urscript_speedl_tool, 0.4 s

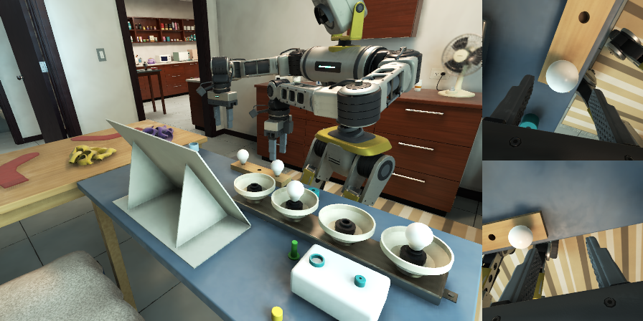R -76 277 989, 0 100 0, -74 0 67, 53. L 111 341 832, 0 100 0, 55 0 84, 65. Base. Camera 450, -1 40 92, 100 4 0

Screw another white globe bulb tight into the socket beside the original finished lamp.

speedl(in_tool([0.000, 0.000, 0.000, 0.00, 0.00, 0.00]), a=5) # right
rq_move(131) # right
speedl(in_tool([0.001, -0.001, 0.013, 0.00, 0.00, 0.00]), a=5) # left
rq_move(105) # left
set_base([0.000, 0.000, 0.000])
